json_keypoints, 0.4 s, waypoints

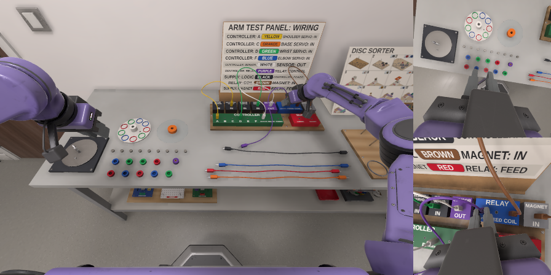R 752 -375 68, 54 14 -83, 25 -97 0, 11. L 421 291 245, 37 0 -93, 0 -100 0, 21. Head 0 52. Camera 124 0 595, 62 0 -78, 0 -100 0
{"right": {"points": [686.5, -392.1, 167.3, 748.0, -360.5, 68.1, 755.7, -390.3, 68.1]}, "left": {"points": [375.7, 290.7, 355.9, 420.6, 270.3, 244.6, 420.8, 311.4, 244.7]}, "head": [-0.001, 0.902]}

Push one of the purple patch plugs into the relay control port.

{"right": {"points": [688.2, -391.9, 152.6, 750.4, -365.6, 52.9, 755.4, -384.9, 53.0]}, "left": {"points": [376.7, 290.4, 356.5, 421.5, 270.0, 245.1, 421.7, 311.1, 245.3]}, "head": [-0.011, 0.901]}
